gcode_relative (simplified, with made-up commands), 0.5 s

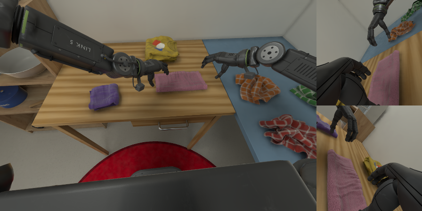R 521 -281 886, 22 25 -94, 63 71 33, 65, tips 12 0 105, 18 78 105, 4 78 105, -11 79 102, -23 79 90. L 499 -51 886, 18 -28 -94, -50 80 -34, 65, tips 13 0 104, 18 -78 105, 3 -78 105, -10 -79 102, -24 -79 90. Base. Head -6 57. Camera 122 -9 1264, 54 -5 -84, -10 -100 0

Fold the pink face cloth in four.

T1 G91 G1 X26.0 Y4.3 Z3.6 A-3.9 B2.9 C14.1 S65.0
T2 G91 G1 X7.7 Y-14.2 Z2.9 A4.4 B2.3 C-11.4 S65.3
